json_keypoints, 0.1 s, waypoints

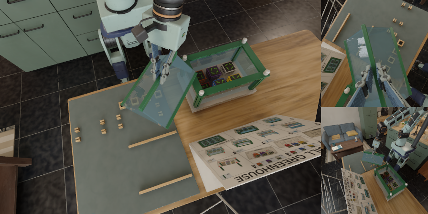R 485 41 263, 19 -20 -96, -72 -69 0, 11. Base. Camera 749 -22 673, -37 7 -93, 30 95 -4
{"arm": {"points": [462.5, 64.4, 378.7, 496.0, 51.6, 263.1, 473.4, 29.8, 263.2]}, "base": [0.0, 0.0, 0.000]}

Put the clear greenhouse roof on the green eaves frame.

{"arm": {"points": [449.6, 168.3, 399.9, 475.4, 145.0, 284.3, 452.0, 133.2, 284.4]}, "base": [0.0, 0.1, 0.000]}
